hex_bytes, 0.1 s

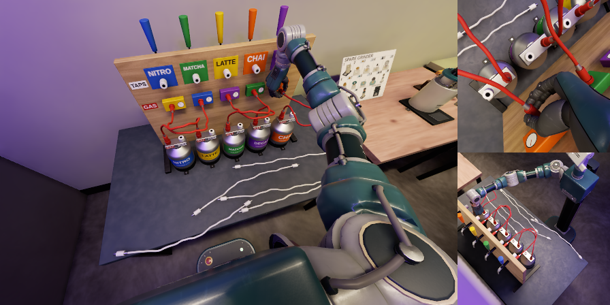R 245 431 624, 54 77 35, -70 64 -32, 11, tips 15 34 124, 23 60 125, 7 61 125, -10 43 56, -22 42 51. Base. Head -16 56. Camera 720, 0 83 56, 100 0 0

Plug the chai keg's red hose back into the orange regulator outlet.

7FD80B80980A7CF849FFF800800800800800800800800800800800800800800800800800800800800
